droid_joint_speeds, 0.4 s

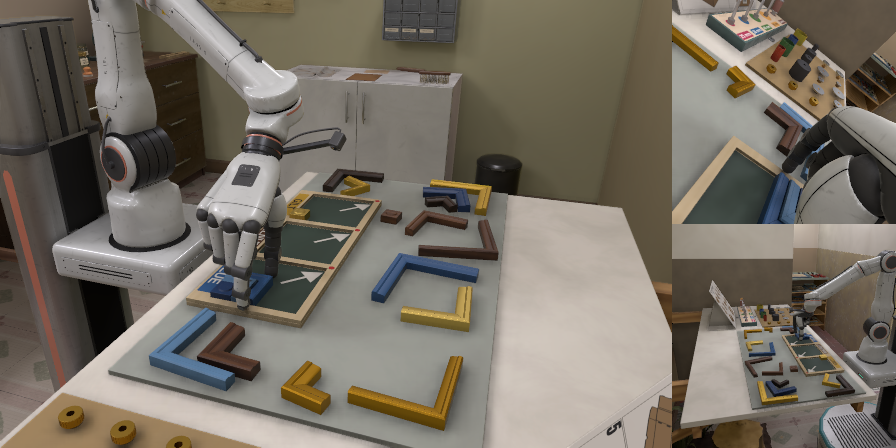R joints 14 -7 131 -67 65 87, 433 -233 41, 1 -6 -100, 1 -100 6, 53, tips 21 15 177, 22 117 178, 9 63 97, -14 58 85, -32 58 76. Torso joints 389. Base. Camera 767 -878 472, -28 86 -42, 95 31 0

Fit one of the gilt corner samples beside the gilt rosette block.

[0.00, -0.06, -0.06, 0.03, 0.09, -0.14, 0.62, 0.000, 0.004, 0.000, 0.000, -0.005, 0.000, 0.000, -0.002, 0.013, 0.001, -0.004, 0.013, 0.002, -0.003, 0.010, 0.000, 0.000, 0.000, 0.000]
